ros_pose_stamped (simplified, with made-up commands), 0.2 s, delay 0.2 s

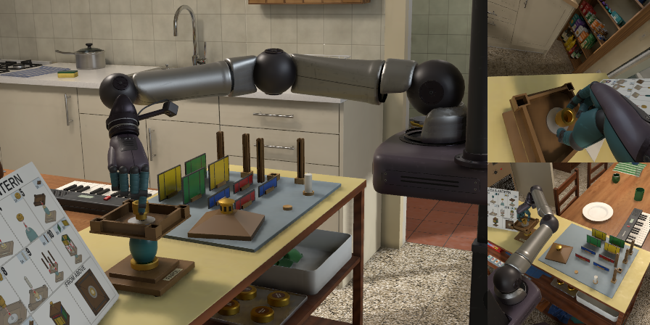R 545 377 1016, -1 1 -100, -68 73 1, 22, tips 15 21 124, 15 73 125, 6 44 74, -10 41 66, -21 38 59. Base. Camera -281 1506 1460, 45 -86 -26, -89 -46 -3
pose: {position: {x: 0.5446, y: 0.3773, z: 1.0159}, orientation: {x: 0.366, y: -0.931, z: -0.008, w: 0.001}}
gripper: {position: 0.0217}
thumb: {thumb_x: 0.0150, thumb_y: 0.0215, thumb_z: 0.1241}
index: {index_x: 0.0147, index_y: 0.0725, index_z: 0.1251}
middle: {middle_x: 0.0064, middle_y: 0.0438, middle_z: 0.0737}
ring: {ring_x: -0.0096, ring_y: 0.0406, ring_z: 0.0655}
little: {little_x: -0.0215, little_y: 0.0385, little_z: 0.0591}
base: {forward: 0.0000, left: 0.0000, turn_left: 0.000}

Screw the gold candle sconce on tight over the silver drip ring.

pose: {position: {x: 0.5430, y: 0.3777, z: 1.0170}, orientation: {x: 0.492, y: -0.871, z: -0.004, w: 0.006}}
gripper: {position: 0.0216}
thumb: {thumb_x: 0.0151, thumb_y: 0.0216, thumb_z: 0.1241}
index: {index_x: 0.0147, index_y: 0.0715, index_z: 0.1250}
middle: {middle_x: 0.0064, middle_y: 0.0439, middle_z: 0.0742}
ring: {ring_x: -0.0096, ring_y: 0.0408, ring_z: 0.0650}
little: {little_x: -0.0213, little_y: 0.0385, little_z: 0.0592}
base: {forward: 0.0001, left: 0.0000, turn_left: 0.000}
